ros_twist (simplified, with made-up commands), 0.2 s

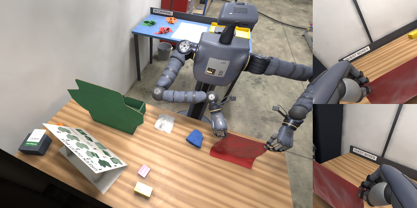R 478 121 203, 15 49 -86, 96 14 24, 0, tips 15 40 125, 22 52 126, 4 48 126, -13 47 122, -28 49 109. L 483 336 206, 21 -28 -94, -96 10 -25, 0, tips 15 -42 124, 22 -52 126, 4 -48 126, -13 -47 121, -28 -49 109. Base. Camera 1003 -134 962, -62 -18 -76, -30 95 2

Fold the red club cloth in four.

right_twist: {linear: {x: -0.060, y: 0.004, z: -0.063}, angular: {x: -0.05, y: -0.02, z: 0.02}}
right_gripper: {position: 0.000}
right_thumb: {thumb_x: 0.000, thumb_y: 0.000, thumb_z: 0.000}
right_index: {index_x: 0.000, index_y: 0.000, index_z: 0.000}
right_middle: {middle_x: 0.000, middle_y: 0.000, middle_z: 0.000}
right_ring: {ring_x: 0.000, ring_y: 0.000, ring_z: 0.000}
right_little: {little_x: 0.000, little_y: 0.000, little_z: 0.000}
left_twist: {linear: {x: -0.063, y: -0.003, z: -0.067}, angular: {x: 0.00, y: -0.01, z: -0.03}}
left_gripper: {position: 0.000}
left_thumb: {thumb_x: 0.000, thumb_y: 0.000, thumb_z: 0.000}
left_index: {index_x: 0.000, index_y: 0.000, index_z: 0.000}
left_middle: {middle_x: 0.000, middle_y: 0.000, middle_z: 0.000}
left_ring: {ring_x: 0.000, ring_y: 0.000, ring_z: 0.000}
left_little: {little_x: 0.000, little_y: 0.000, little_z: 0.000}
cmd_vel: {linear: {x: 0.000, y: 0.000}, angular: {z: 0.00}}
